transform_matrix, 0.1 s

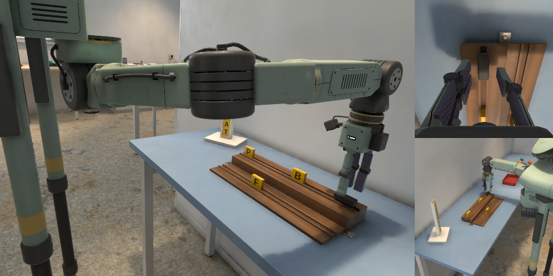R 769 -273 851, 0 0 -100, -97 -24 0, 40. Base. Camera 248 -659 1127, 36 88 -32, 93 -36 6
matrix: 0.239 -0.971 0.003 0.769 -0.971 -0.239 0.001 -0.273 -0.001 -0.003 -1.000 0.851; gripper: 0.040
base: 0.000 0.000 0.000

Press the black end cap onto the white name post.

matrix: 0.239 -0.971 0.002 0.770 -0.971 -0.239 0.001 -0.272 -0.001 -0.003 -1.000 0.837; gripper: 0.036
